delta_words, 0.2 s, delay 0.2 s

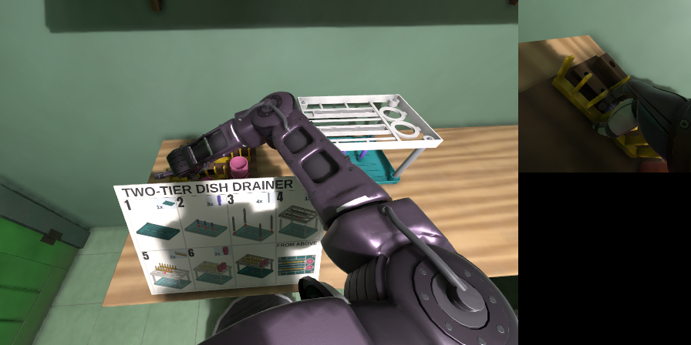R -219 532 406, 0 100 0, -17 0 99, 23, tips 12 21 104, 18 56 106, 4 58 105, -11 57 102, -23 60 92. Base. Camera 563, 0 78 62, 100 0 0

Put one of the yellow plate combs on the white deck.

R right 1 down 6 away 2 tipaway 0 close 13t500506500i500491500m500492500r500491500l500491500 B500500500
